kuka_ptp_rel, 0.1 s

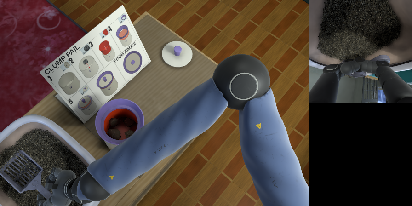R joints 124 16 -121 115 -35 -16 52, 781 168 147, 52 44 -74, -69 72 -6, 0, tips 0 -3 165, 15 -24 120, -15 32 178. Torso joints 531. Base. Camera 444 -27 1173, 30 -26 -92, -65 -76 0

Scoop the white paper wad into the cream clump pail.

PTP_REL {A1 -0.31, A2 -2.23, A3 0.92, A4 -1.27, A5 -1.19, A6 1.45, A7 1.93}
SET_index({index_x 0.0, index_y -1.1, index_z -1.2})
SET_torso({t1 2.5})
SET_base({forward 0.0, left 0.6, turn_left 0.19})
